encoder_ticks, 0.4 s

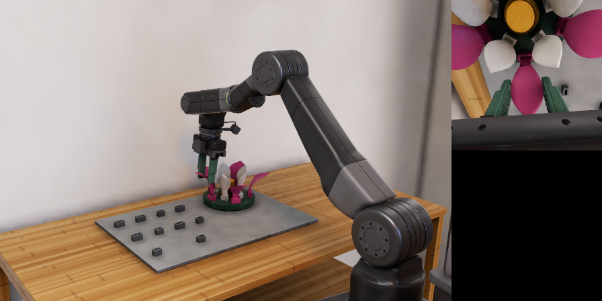R joints -11 57 45 6 77 -89, 734 82 911, -1 10 -100, -99 -14 -1, 42. Torso joints 410. Base. Camera -652 755 1430, 85 -45 -27, -47 -88 1
1927,2696,2563,2112,2926,1039,42,410,0,0,2048

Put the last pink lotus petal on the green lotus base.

1928,2709,2573,2112,2904,1036,40,410,0,0,2048
